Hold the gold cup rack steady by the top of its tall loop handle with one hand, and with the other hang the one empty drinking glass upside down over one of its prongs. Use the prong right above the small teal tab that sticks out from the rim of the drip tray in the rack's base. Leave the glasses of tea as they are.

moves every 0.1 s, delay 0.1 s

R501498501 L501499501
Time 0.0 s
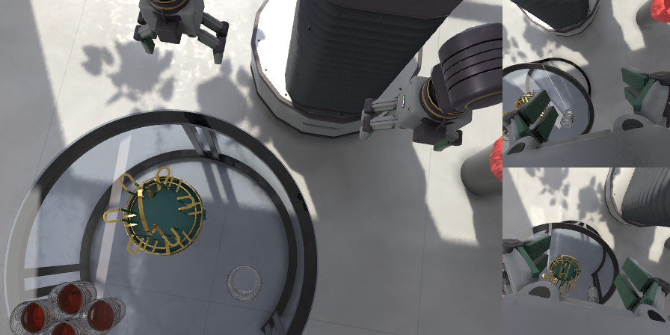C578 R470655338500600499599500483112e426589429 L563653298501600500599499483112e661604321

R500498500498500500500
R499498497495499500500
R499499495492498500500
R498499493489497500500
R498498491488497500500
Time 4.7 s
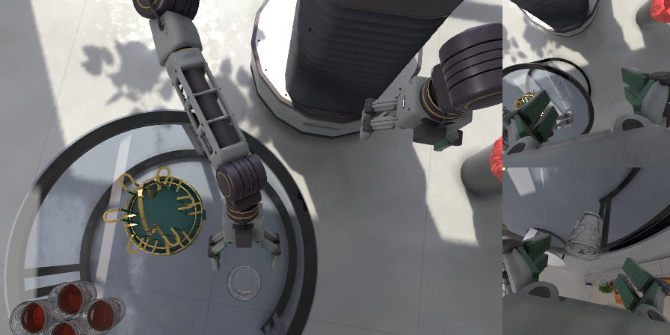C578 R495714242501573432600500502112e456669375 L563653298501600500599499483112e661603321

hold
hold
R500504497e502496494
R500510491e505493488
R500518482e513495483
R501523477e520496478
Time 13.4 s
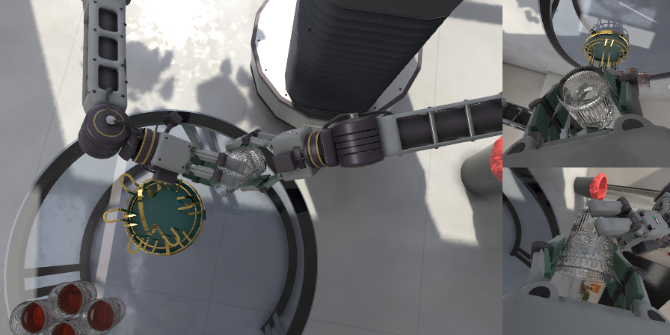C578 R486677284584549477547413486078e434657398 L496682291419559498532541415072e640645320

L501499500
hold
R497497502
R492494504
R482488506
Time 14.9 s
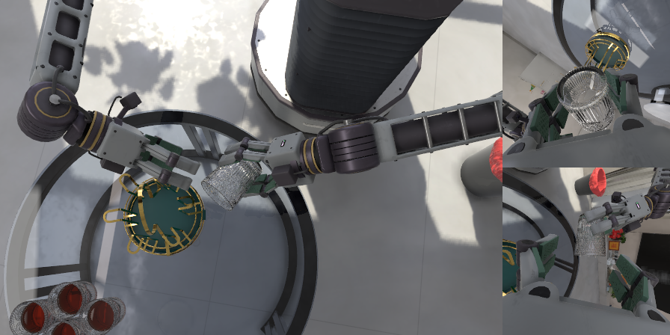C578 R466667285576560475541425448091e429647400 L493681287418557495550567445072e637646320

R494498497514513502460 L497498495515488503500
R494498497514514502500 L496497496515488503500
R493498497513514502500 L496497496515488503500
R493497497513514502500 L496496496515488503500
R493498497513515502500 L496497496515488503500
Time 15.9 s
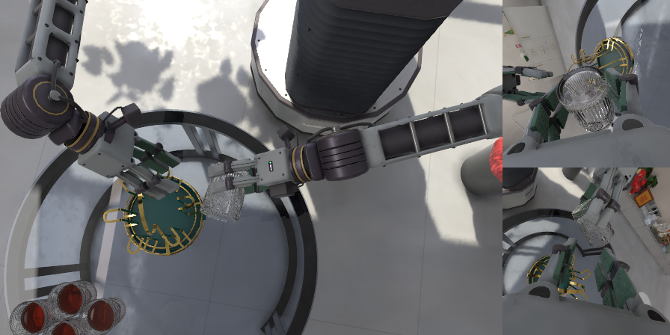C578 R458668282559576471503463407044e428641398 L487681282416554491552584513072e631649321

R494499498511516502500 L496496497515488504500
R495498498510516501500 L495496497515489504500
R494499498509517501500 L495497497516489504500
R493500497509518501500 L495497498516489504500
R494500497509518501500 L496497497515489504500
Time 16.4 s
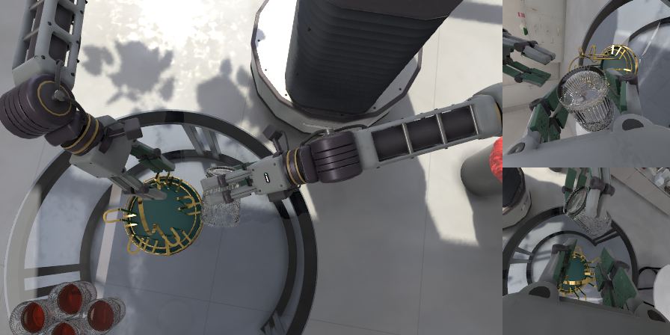C578 R454668280548582470475480405044e428639397 L484680280415551488540578547072e628651322

R494500498509517501500 L496496498515490504500
R494500498508517502500 L495496498515490504500
R494500498508518502500 L495497498516489504500
R495500498507518501500 L495497498516489504500e491500501
R494501498507518501500 L495497499516490504500
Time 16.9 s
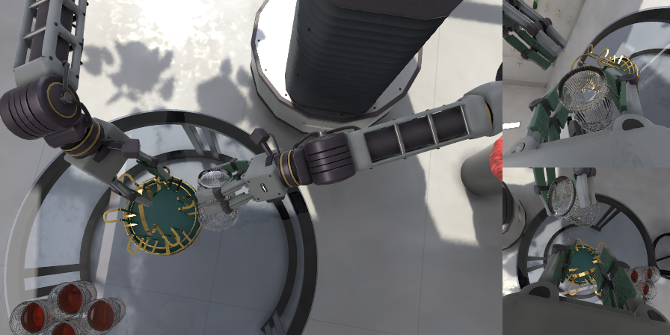C578 R450669278537588470445494416044e428637395 L481680278414549486524563574072e625652323

R494500498506519501500 L494496499515490504500
R494501498506519501500 L495497499515489504500
R495501498506519501500 L495496498515489505500
R495501498505519501500 L494496499516490505500
R495501498504519501500 L494497499516490505500
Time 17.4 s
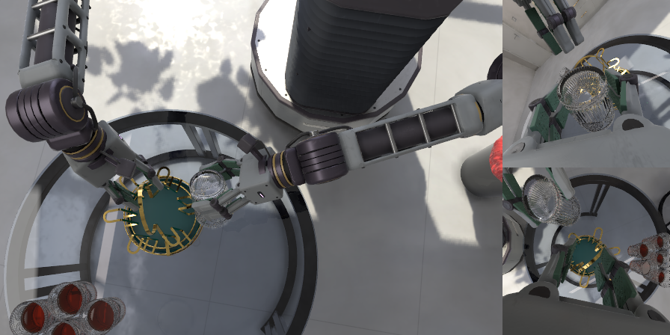C578 R447671277525592469420502440044e428637394 L478679276414547483504540592072e621654324

R494501499504519501500 L494497499516490505500
R495501499504519501500 L495497499516490505500
R495502498504518501500 L495496500515491505500
R496502499503517501500 L495497500514491504500
R497501499502514501500 L496497500512492504500
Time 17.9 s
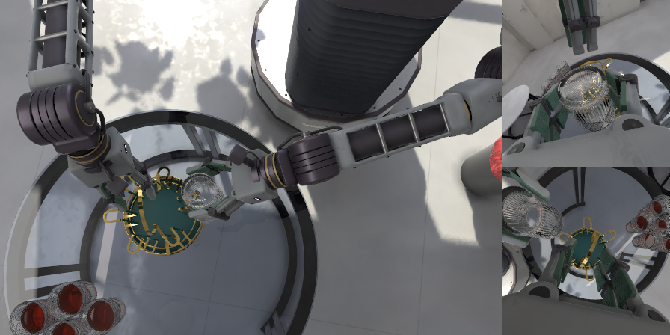C578 R443673275514594470405504470044e429636392 L474679275413545482485511598072e617656326

R498500500501510501500 L497497501508495503500
hold
R500498501 L501497501501499500500
R500498501500501500500
hold
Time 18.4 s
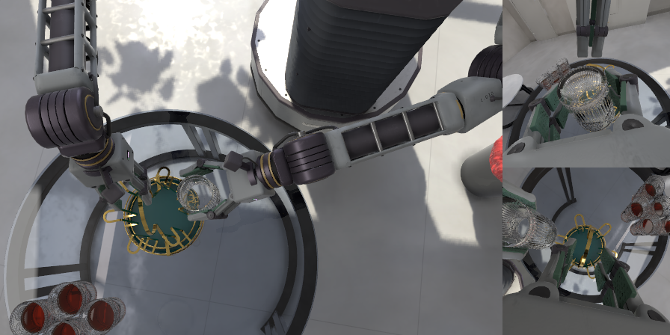C578 R442673275509595470402504482044e429636392 L473679275413545480478500598072e616657327

hold
R502504499
R502511496
R503521493
R503526491
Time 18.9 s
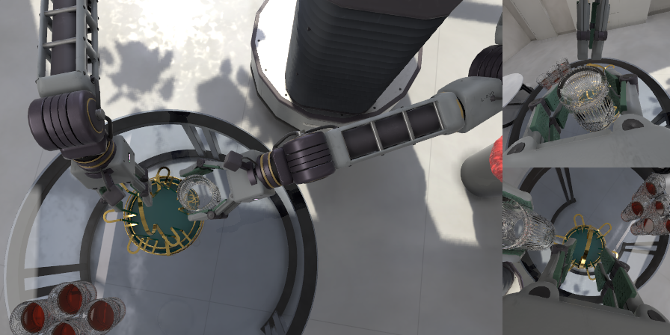C578 R442677274509595470402504483044e430638391 L473679275413545480478500598072e616657327

R504525492
R503519494499501501460
R502511497499501501460
R501505499500500500460
R501500500500500500466
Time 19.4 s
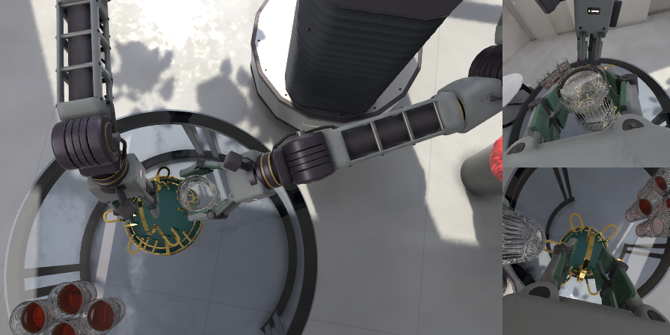C578 R443688270508595469401503483025e432641388 L473679275413545480478500598072e616657327

hold
hold
hold
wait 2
L495499501
L489501501
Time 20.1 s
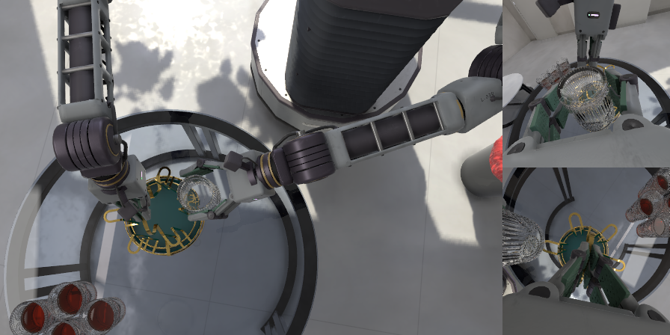C578 R443689270509595470401504483003e432642388 L473679275413545480478500598072e615657327

L482504500
L479508500499500500500
L484513500
L492518501499500500500
L499524501
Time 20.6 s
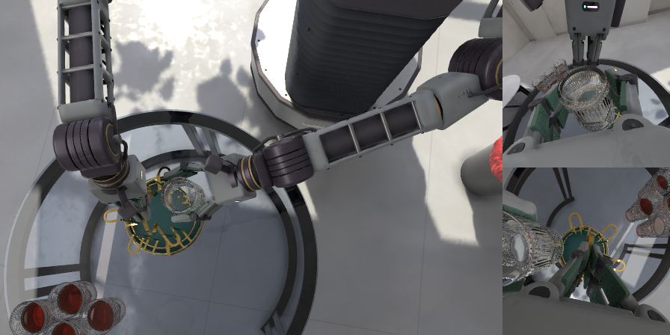C578 R443689270509595470401504483003e432641388 L464684275413545480478501598072e605657330

L501528501
L502530501
L502530502
L502528502
L501524502
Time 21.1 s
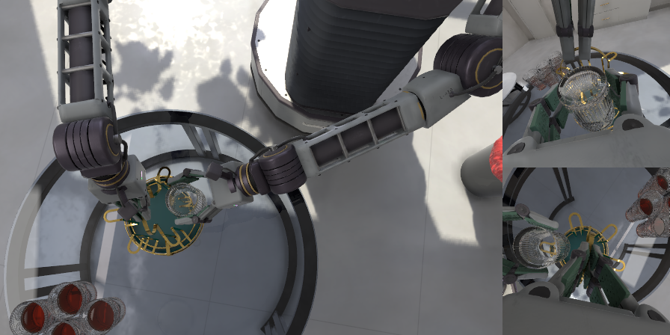C578 R443689270508595470401503483003e432641388 L463701275413545481479501598072e601663335

L501517502
L502511501
L502505501
L502502501
hold
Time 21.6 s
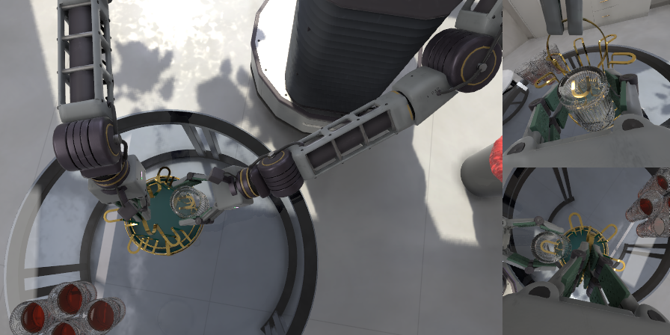C578 R443689270508595470401503483003e432642388 L463709275413545481479501598072e599665338

hold
L502500501500500500517
hold
hold
hold
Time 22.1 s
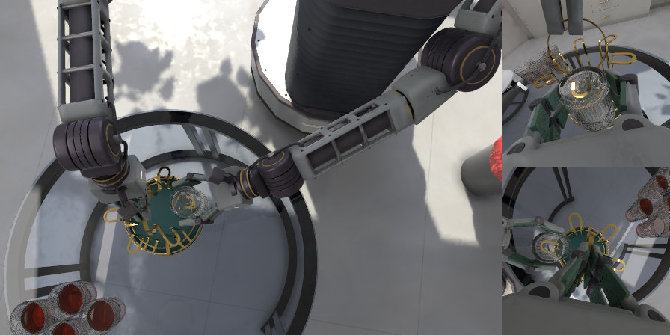C578 R443689270508595470401503483003e432642388 L463709275413545481479501598072e599665338

hold
hold
hold
L503496502
L507495503
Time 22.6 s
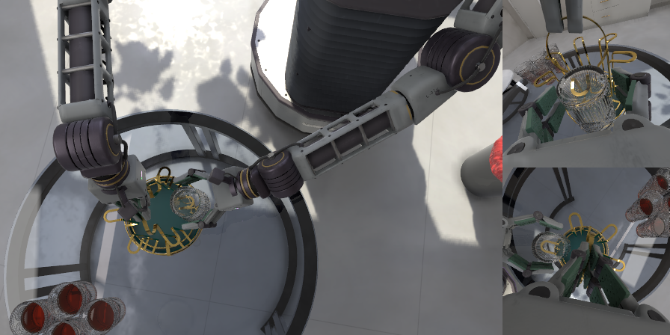C578 R443689270508595470401503483003e432642388 L463709275413545481479501598090e599665338

L514491504
R501497500499500500538 L521487505
L529483507
L534481510
R500496502 L536480511
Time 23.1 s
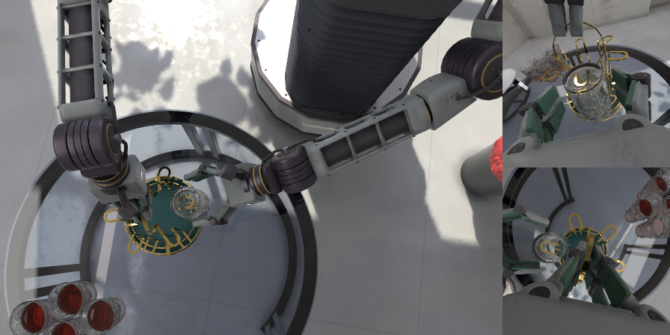C578 R443688270509595469401503483027e432641388 L473704277413545480478501598090e616666332

R500493503 L535480510
R499482506 L527484507
R498471510 L515490505
R497460513 L506495503
R496454515
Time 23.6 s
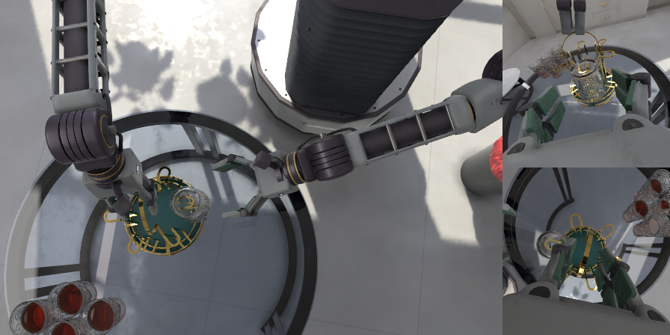C578 R442680273508595469401503483044e430638391 L486697280413545480478501598090e630667330

R497456514
R498463511
R499478507
R500489504501500500500
hold
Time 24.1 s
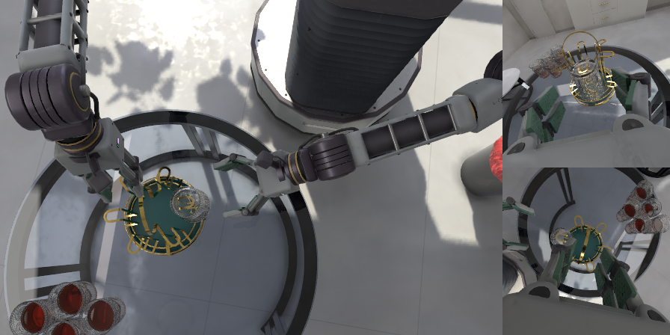C578 R441663278508595469401503483044e428633394 L486697280413545480478501598090e630667330

hold
hold
hold
hold
hold
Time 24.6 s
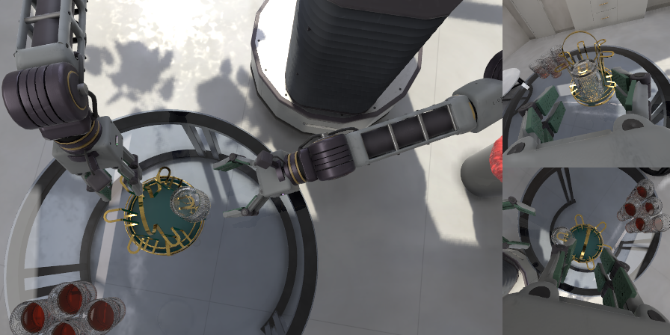C578 R441663278509595469401504483044e428633393 L486697280413545480478501598090e630667330

hold
hold
hold
hold
hold
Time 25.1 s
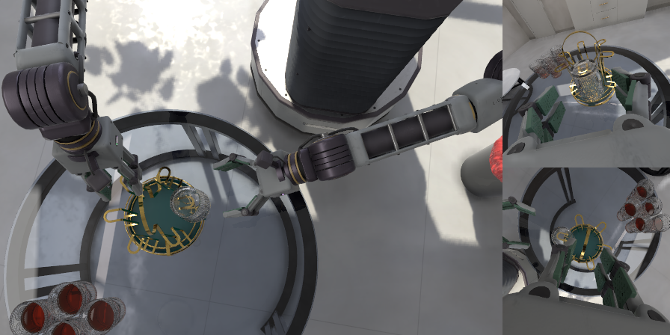C578 R441663278509595469401504483044e428633393 L486697280413545480478501598090e630667330

done
